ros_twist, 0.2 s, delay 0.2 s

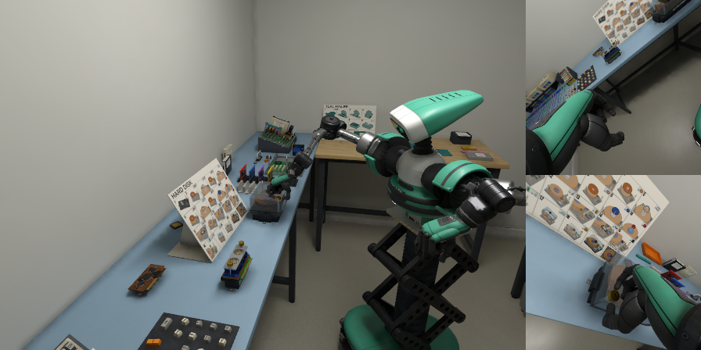R 530 -279 107, 0 0 -100, 78 -63 0, 16, tips 17 25 107, 17 69 108, 7 43 69, -10 40 61, -22 40 55. L 330 403 224, -1 -1 -100, -87 50 0, 21, tips 15 -22 125, 15 -72 126, 7 -43 74, -10 -40 66, -21 -39 60. Base. Camera 955 1002 762, -25 -90 -37, -96 27 -2

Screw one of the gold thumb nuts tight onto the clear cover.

right_twist: {linear: {x: 0.003, y: 0.001, z: 0.001}, angular: {x: 0.00, y: -0.01, z: 1.80}}
right_gripper: {position: 0.016}
right_thumb: {thumb_x: 0.000, thumb_y: 0.000, thumb_z: 0.000}
right_index: {index_x: 0.000, index_y: 0.000, index_z: 0.000}
right_middle: {middle_x: 0.000, middle_y: 0.001, middle_z: 0.005}
right_ring: {ring_x: 0.001, ring_y: -0.003, ring_z: 0.007}
right_little: {little_x: -0.001, little_y: -0.004, little_z: 0.007}
left_twist: {linear: {x: 0.000, y: 0.000, z: 0.000}, angular: {x: 0.00, y: 0.00, z: 0.00}}
left_gripper: {position: 0.021}
left_thumb: {thumb_x: 0.000, thumb_y: 0.000, thumb_z: 0.000}
left_index: {index_x: 0.000, index_y: 0.000, index_z: 0.000}
left_middle: {middle_x: 0.000, middle_y: 0.000, middle_z: 0.000}
left_ring: {ring_x: 0.000, ring_y: 0.000, ring_z: 0.000}
left_little: {little_x: 0.000, little_y: 0.000, little_z: 0.000}
cmd_vel: {linear: {x: 0.000, y: 0.000}, angular: {z: 0.00}}
